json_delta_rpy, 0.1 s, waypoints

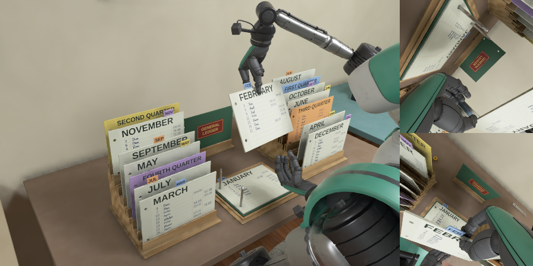R 507 -161 359, -50 10 -86, 84 -18 -51, 0, tips 14 39 124, 23 50 125, 9 52 124, -10 43 55, -22 42 50. L 388 -177 167, 65 -35 68, -69 12 72, 34, tips 15 -22 125, 21 -71 126, 4 -72 125, -12 -72 121, -27 -73 109. Base. Camera -27 659 738, 60 -64 -48, -72 -69 2

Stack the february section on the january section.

{"right": {"position": {"x": -0.3, "y": 1.0, "z": -0.3}, "rotation": {"roll": 0.2, "pitch": 0.3, "yaw": -0.1}, "thumb": {"thumb_x": 6.0, "thumb_y": 30.0, "thumb_z": -14.0}, "index": {"index_x": -2.7, "index_y": -11.8, "index_z": -5.4}, "middle": {"middle_x": -3.8, "middle_y": -13.0, "middle_z": -7.0}, "ring": {"ring_x": -0.3, "ring_y": -0.6, "ring_z": 0.3}, "little": {"little_x": 0.4, "little_y": 0.0, "little_z": 0.0}}, "left": {"position": {"x": 10.0, "y": 26.1, "z": 21.3}, "rotation": {"roll": -2.1, "pitch": -12.4, "yaw": 1.1}, "grip": 0.36, "thumb": {"thumb_x": -0.2, "thumb_y": 0.7, "thumb_z": 0.0}, "index": {"index_x": 0.0, "index_y": -0.2, "index_z": 0.0}, "middle": {"middle_x": 0.0, "middle_y": 0.1, "middle_z": -0.1}, "little": {"little_x": -0.1, "little_y": -0.1, "little_z": 0.0}}, "base": {"forward": 0.1, "left": 0.5, "turn_left": 0.0}}
